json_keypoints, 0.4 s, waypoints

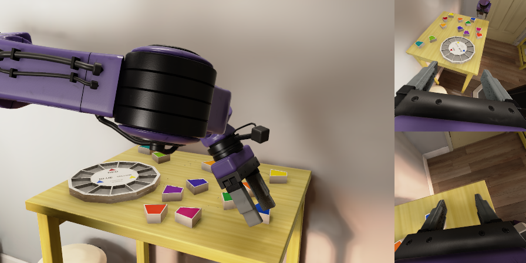R 301 -632 55, -19 -53 -83, -95 33 0, 62. L 448 36 250, 4 -83 -56, -100 1 -10, 94. Camera -326 -632 382, 95 19 -27, 20 -98 0
{"right": {"points": [323.3, -569.1, 154.9, 339.8, -645.7, 55.3, 262.3, -619.0, 55.6]}, "left": {"points": [442.6, 134.9, 317.3, 391.3, 36.4, 244.5, 504.7, 34.9, 255.8]}}

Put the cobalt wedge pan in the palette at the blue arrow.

{"right": {"points": [398.3, -571.9, 150.9, 415.5, -648.6, 51.5, 338.5, -622.4, 51.3]}, "left": {"points": [442.5, 135.1, 317.3, 391.1, 36.5, 244.5, 504.6, 35.1, 255.8]}}
